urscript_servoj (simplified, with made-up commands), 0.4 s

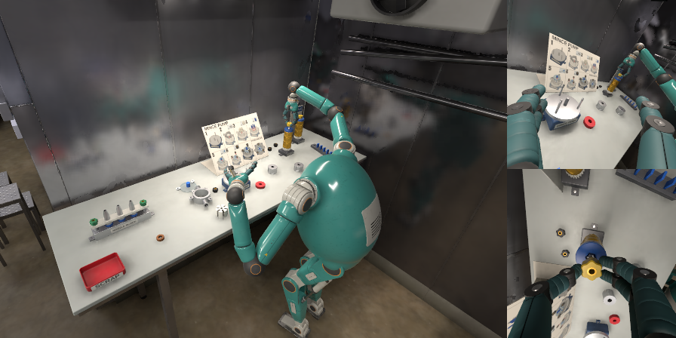R joints 114 82 -67 73 100 -111 -163, 533 -416 227, 1 0 -100, -100 -4 -1, 22, tips 0 -20 145, 12 19 146, -12 19 147. L joints 20 41 46 142 -76 68 -79, 376 235 238, 60 -80 -7, -71 -57 41, 126, tips 0 75 145, 12 -74 147, -12 -74 147. Torso joints 423. Base. Camera -387 1095 960, 53 -66 -53, -77 -64 4
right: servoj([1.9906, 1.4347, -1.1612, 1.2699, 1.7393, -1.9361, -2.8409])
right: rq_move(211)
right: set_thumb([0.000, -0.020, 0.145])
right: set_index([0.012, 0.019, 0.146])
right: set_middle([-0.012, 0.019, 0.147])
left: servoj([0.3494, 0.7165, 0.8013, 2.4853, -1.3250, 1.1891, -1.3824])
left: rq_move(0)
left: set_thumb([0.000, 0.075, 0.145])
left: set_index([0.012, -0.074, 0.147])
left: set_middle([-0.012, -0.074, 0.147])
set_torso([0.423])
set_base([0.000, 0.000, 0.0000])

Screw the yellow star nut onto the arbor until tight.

right: servoj([2.0106, 1.4404, -1.2047, 1.2658, 1.7483, -1.9133, -2.8492])
right: rq_move(241)
right: set_thumb([0.000, -0.014, 0.143])
right: set_index([0.012, 0.014, 0.144])
right: set_middle([-0.012, 0.013, 0.145])
left: servoj([0.3505, 0.7175, 0.8022, 2.4854, -1.3244, 1.1889, -1.3814])
